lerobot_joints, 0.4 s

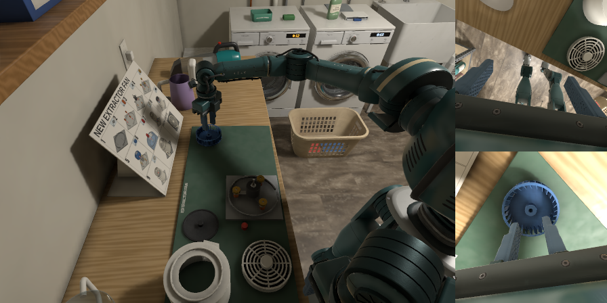R joints 71 66 -70 60 -98 88 43, 485 -559 81, 0 1 -100, -77 -64 -1, 34. L joints 115 41 -100 100 -70 94 -122, 449 172 261, 0 0 -100, 0 -100 0, 110. Torso joints 466. Base. Camera 605 225 709, -17 -69 -70, -97 25 -2
{"right_j1.pos": 71.0, "right_j2.pos": 65.7, "right_j3.pos": -69.9, "right_j4.pos": 59.9, "right_j5.pos": -97.6, "right_j6.pos": 88.2, "right_j7.pos": 43.2, "right_grip.pos": 31, "left_j1.pos": 115.0, "left_j2.pos": 40.7, "left_j3.pos": -99.6, "left_j4.pos": 100.0, "left_j5.pos": -70.3, "left_j6.pos": 93.6, "left_j7.pos": -121.6, "left_grip.pos": 100, "t1.pos": 466.1, "forward.pos": 0.0, "left.pos": 0.0, "turn_left.pos": 0.0}

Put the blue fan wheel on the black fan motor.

{"right_j1.pos": 70.5, "right_j2.pos": 64.4, "right_j3.pos": -70.7, "right_j4.pos": 56.7, "right_j5.pos": -97.8, "right_j6.pos": 86.4, "right_j7.pos": 40.9, "right_grip.pos": 31, "left_j1.pos": 115.1, "left_j2.pos": 40.7, "left_j3.pos": -99.6, "left_j4.pos": 99.9, "left_j5.pos": -70.2, "left_j6.pos": 93.7, "left_j7.pos": -121.6, "left_grip.pos": 100, "t1.pos": 466.0, "forward.pos": -0.1, "left.pos": 0.0, "turn_left.pos": 0.0}
